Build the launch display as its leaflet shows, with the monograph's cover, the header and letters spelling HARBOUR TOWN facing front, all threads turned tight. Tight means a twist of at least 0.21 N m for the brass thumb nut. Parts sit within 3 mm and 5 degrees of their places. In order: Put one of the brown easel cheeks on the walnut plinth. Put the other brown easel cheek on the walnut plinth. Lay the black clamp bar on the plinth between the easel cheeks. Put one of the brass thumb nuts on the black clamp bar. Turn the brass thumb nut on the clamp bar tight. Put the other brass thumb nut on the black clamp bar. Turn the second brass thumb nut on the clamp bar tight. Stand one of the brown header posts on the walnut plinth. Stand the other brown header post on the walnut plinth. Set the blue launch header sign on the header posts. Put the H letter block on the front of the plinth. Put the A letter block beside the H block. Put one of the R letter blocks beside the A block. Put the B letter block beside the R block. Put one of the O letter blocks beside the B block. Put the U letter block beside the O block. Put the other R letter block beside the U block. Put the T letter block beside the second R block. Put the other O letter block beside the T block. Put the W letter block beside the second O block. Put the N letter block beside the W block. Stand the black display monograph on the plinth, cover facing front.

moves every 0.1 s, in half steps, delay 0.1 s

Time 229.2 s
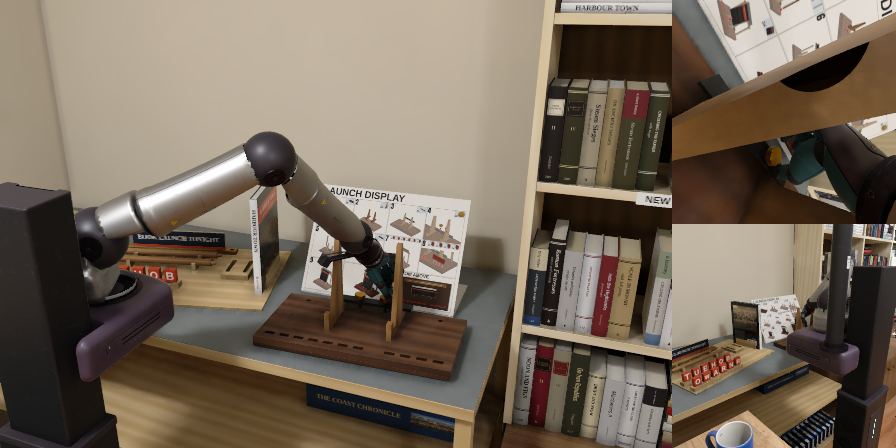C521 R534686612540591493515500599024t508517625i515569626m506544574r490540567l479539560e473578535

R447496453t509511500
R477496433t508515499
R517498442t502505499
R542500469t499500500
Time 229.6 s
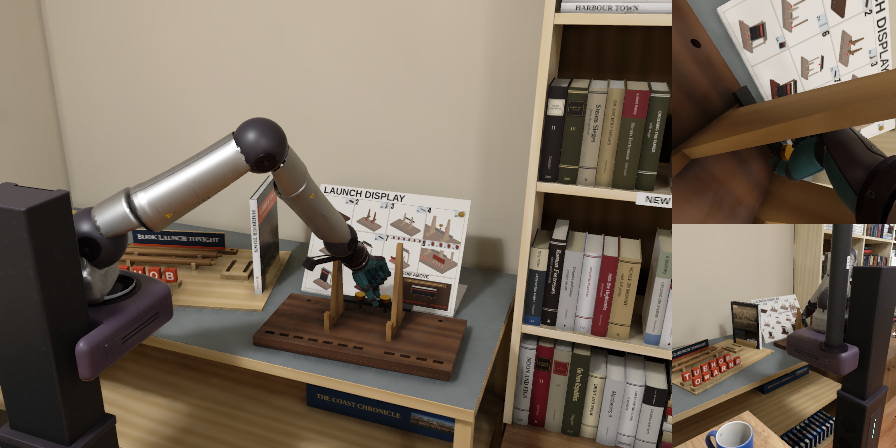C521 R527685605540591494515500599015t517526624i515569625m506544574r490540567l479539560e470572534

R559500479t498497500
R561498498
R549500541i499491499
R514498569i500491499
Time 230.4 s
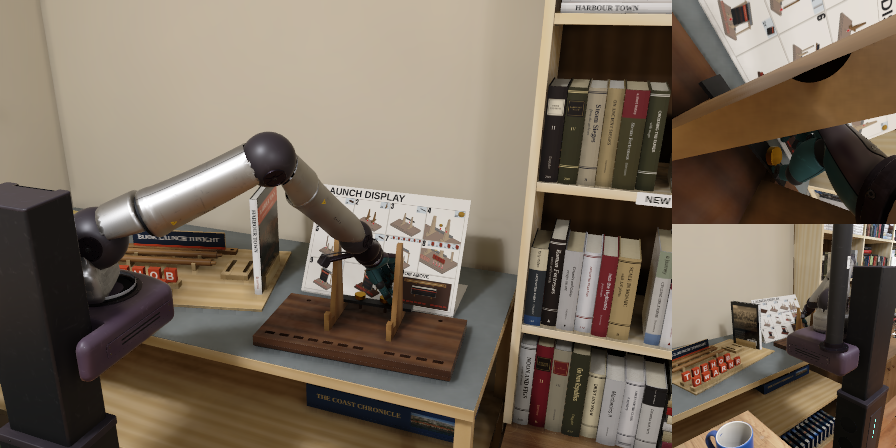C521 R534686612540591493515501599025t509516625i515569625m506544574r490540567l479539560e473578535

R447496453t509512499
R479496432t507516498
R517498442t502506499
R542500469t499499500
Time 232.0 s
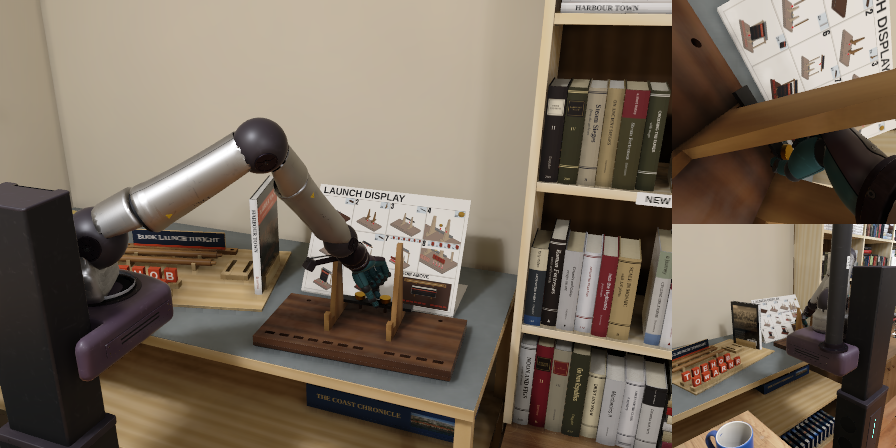C521 R527686605540591494515500599015t517527624i515570626m506544574r490540567l479539560e470572534

R557500479
R559500475
R539500474i499491499
R514498485i500489498
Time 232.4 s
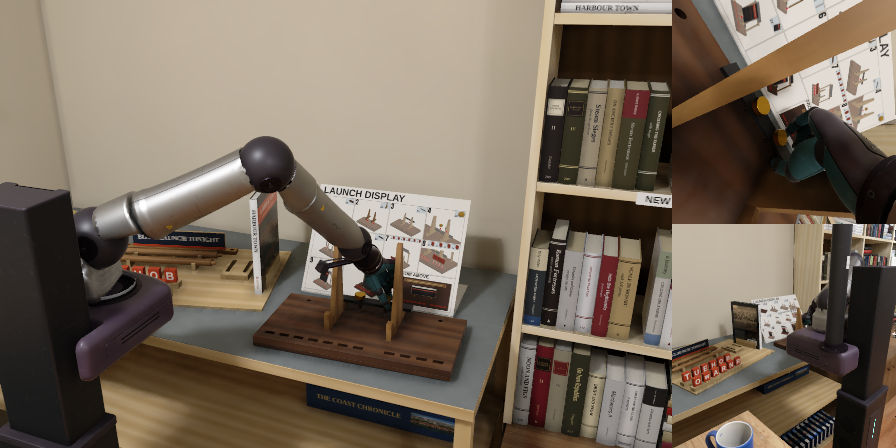C521 R535686603540592494515500599020t516525625i515576626m506544574r490540567l479539560e473579525

Ri500492499
Ri500491498
Ri501490498
R501498503
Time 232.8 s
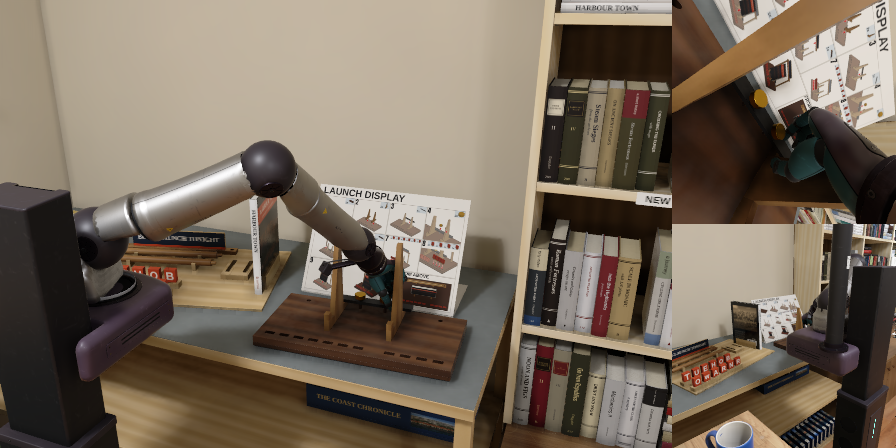C521 R536686602540592494515500599018t516524625i514571625m506543574r490540567l479539560e474580524

R505498540t499499500i501494499
R507498577l499500500
R488500576i500499501
R463500544i500504501
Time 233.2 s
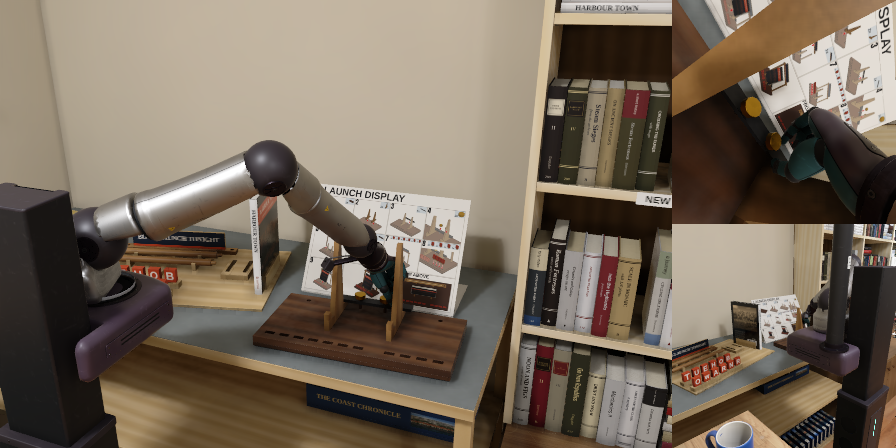C521 R538686609540592494515500599015t515524625i516564624m506543574r490540567l479539560e474581528

R443496521i500505501
R438498514501498498500t504507499i500504500
R446496496502488496500t507510499
R466498475501476494500t508516498
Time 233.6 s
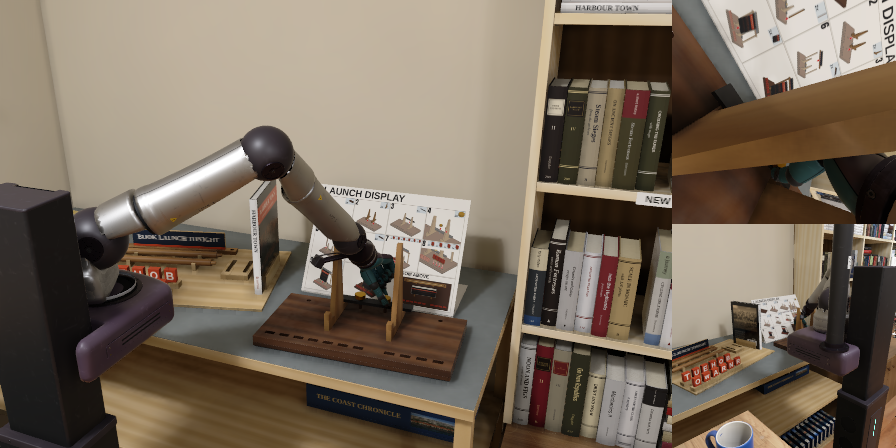C521 R530687612540591494514500599028t511513625i516569625m506544574r490540567l478539560e472576537

R502500463500466491500t505515498
R527502466501462489500t501505499
R530498479502460487500t499498501e531636362
R519496487502458487500t497496501e518636384
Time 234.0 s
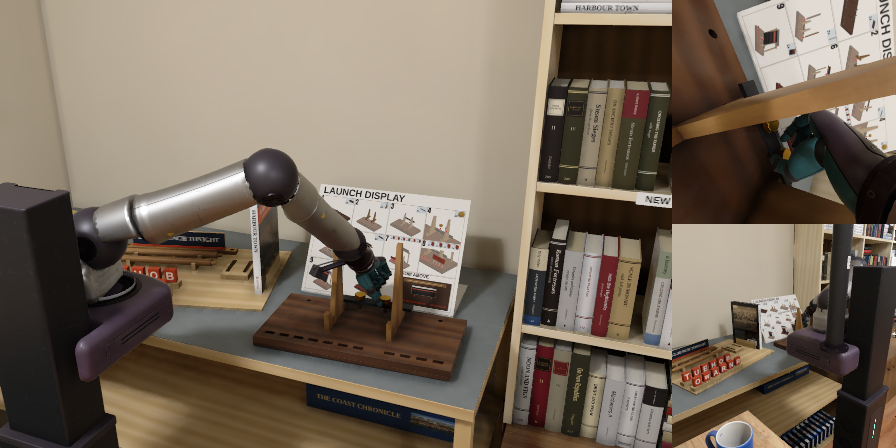C521 R530687609545589502495500600014t518528623i516569625m506544574r490540567l478539560e475583522

R509496491503458488500t496496501e507626408
R502496492503456490500t496498500e500618431
R499498493504456491500t499499500e496606449
R499498493504458491500
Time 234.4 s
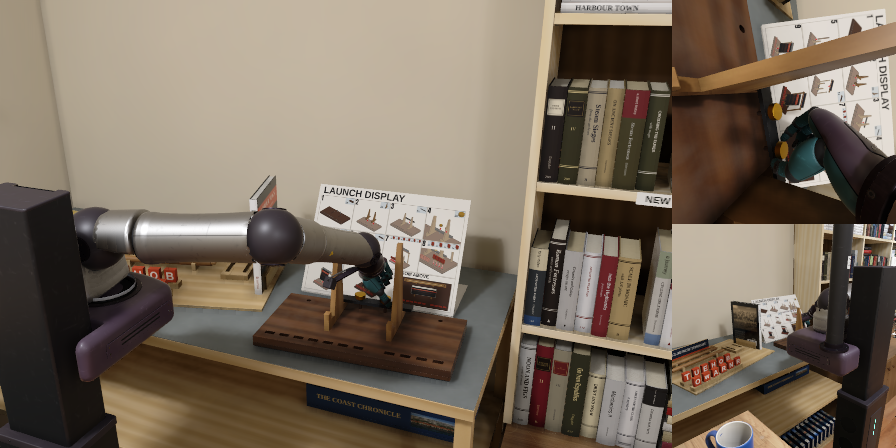C521 R532687608548586514471501596018t514523624i516569625m506544574r490540567l478539560e477604505

R498498495505470494500
hold
hold
hold
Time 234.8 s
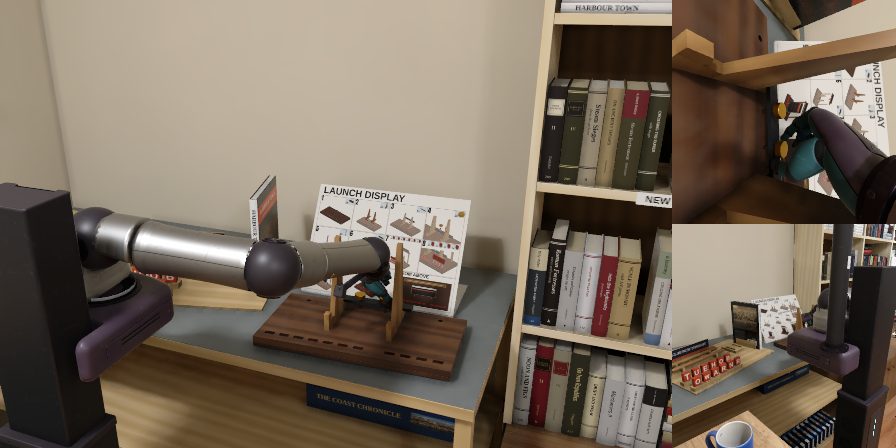C521 R532686607548584524456500590018t514523624i516569625m506544574r490540567l478539560e476616500

hold
hold
hold
R497498501
R495500502
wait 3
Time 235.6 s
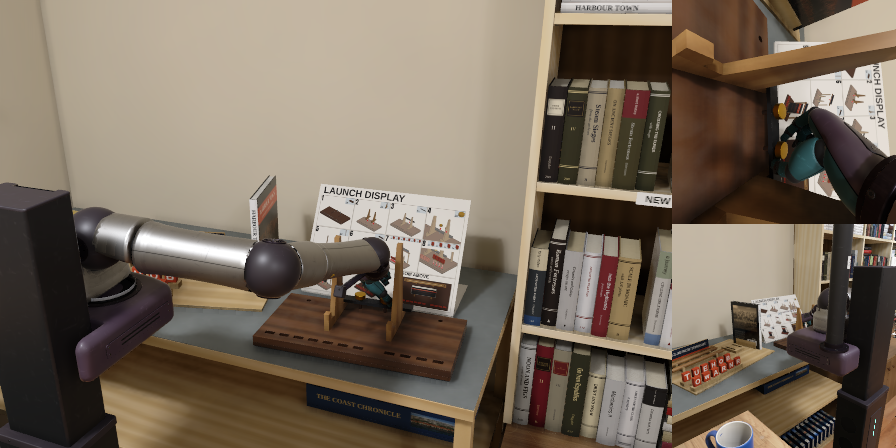C521 R532687608548584524456499590018t514523624i515569625m506544574r490540567l478539560e476616500

R498496499498502499500t501504500i500498500
R500492500t501505500i500497500
hold
R498494499500502500500t500499500i499497500
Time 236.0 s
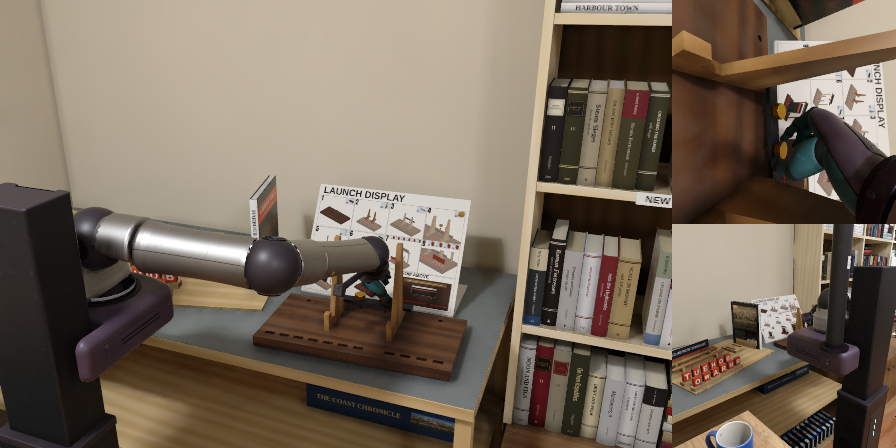C521 R532686608549584523456500590014t515526624i516567625m506544574r490540567l478539560e476615501

R498496499500504500500t499499500i499497501
R498498499500508500500
R497498501499518502500t500502500i500499500
R497498501497526505500t501514497i502488496m500500498r500501498l501500499
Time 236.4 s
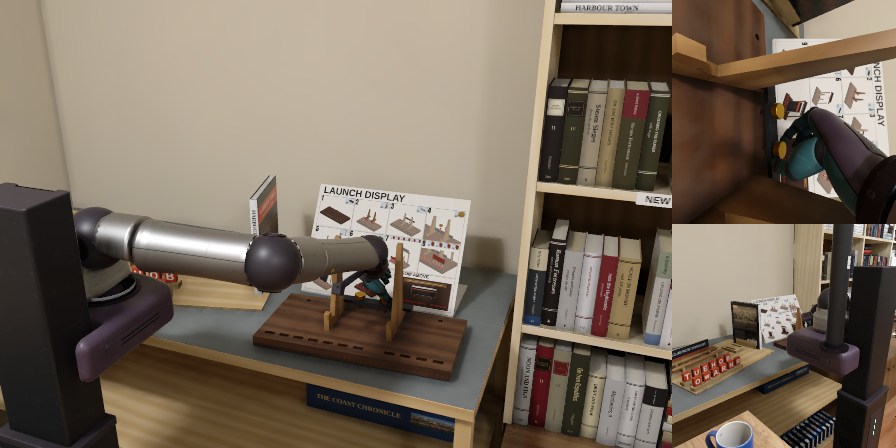C521 R532686608549584522459500591015t515525625i515566626m506544574r490540567l478539560e477614501

R498496504497534507500t502524492i504478491m500500497r500500497l501500497
R498496504497536507500t502523492m500500497r500500497
R496496503498536508500t503524492i504478491m500500497r500500497l501500497
R496494503498536508500t503527490i504476490m500500497r500500497l501500497
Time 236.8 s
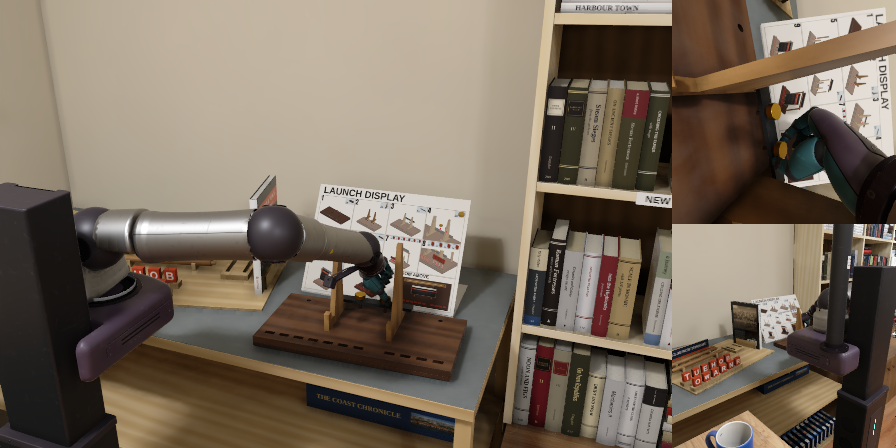C521 R532686608549587511477501597011t514527624i516563625m506544572r490540564l479539557e477603506

R497494501500538509500t505531488i504474489m500500497r500500497
R499494502498536508500t506532487i504474488m500500497r500500497l500500498
R498494499499526506500m500500497r500500497l500500498
Rm500500497l500500498
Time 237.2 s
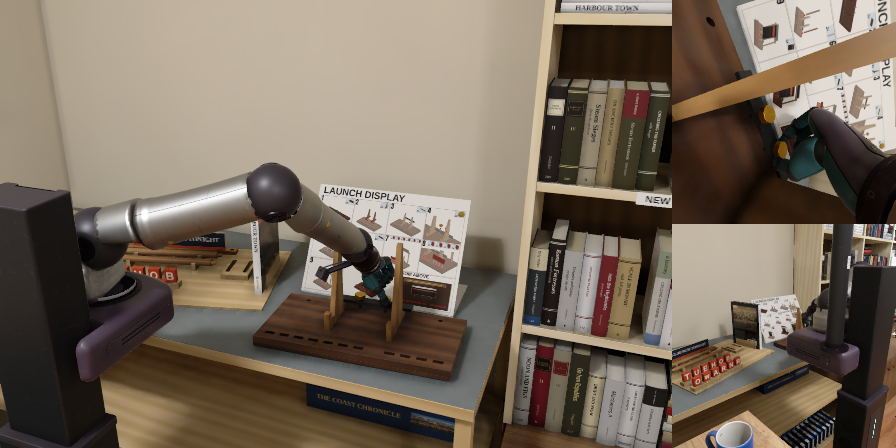C521 R532686608545589501497500600010t513528624i518562624m506544568r491540560l479539554e476588517

R496494498
R496494498498502499500t508532487m500500497r499501498l500501499
hold
hold
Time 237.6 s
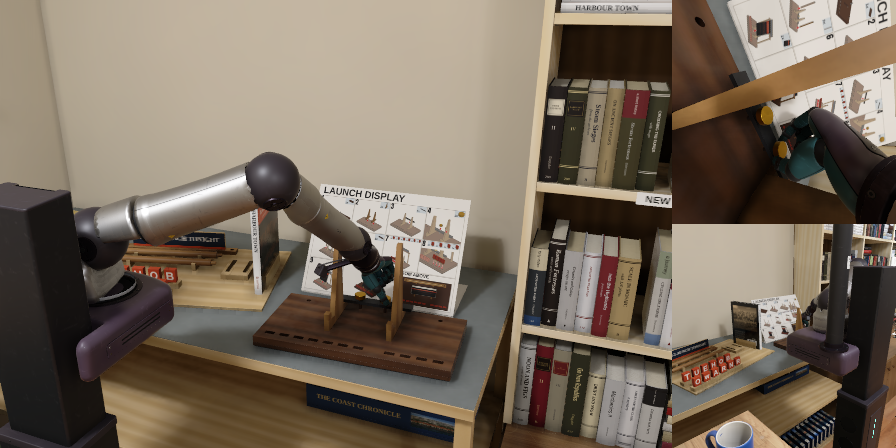C521 R532686608544590500501500600010t514528624i519562624m506544564r490540558l479540552e475585521

Rm500501499r500501499l500501499
R496496500499506502500
R496496500499518506500
R497496501500530509500t507532487i502474489r500502499l500501499
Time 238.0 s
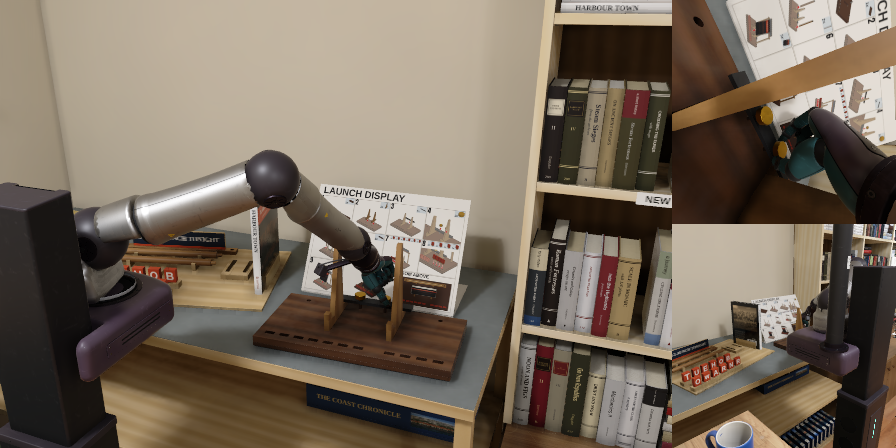C521 R532686608544590499503500600011t515528624i519562624m506545563r490541557l478541551e475584522

R499494502500536513500
R500494500499532511500
R500492500499522506500
hold
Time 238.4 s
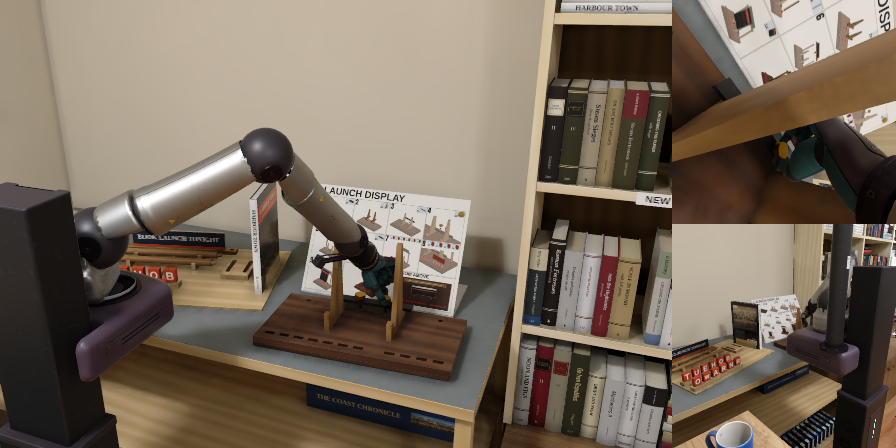C521 R532686608536593492521500598011t514528624i515562624m506545563r490543556l478542551e472576533

hold
R498494499500502500500t510532487i505475490
hold
hold
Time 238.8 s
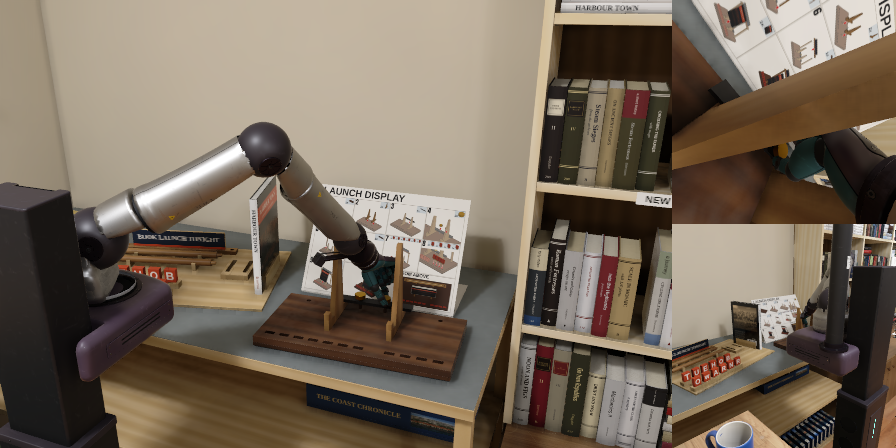C521 R532686608536593491523500597011t514528624i515562624m506545563r490543556l478542551e471574536

R498494499500510504500
R500494500501518507500
R500494500502526510500
R500494500504526511500
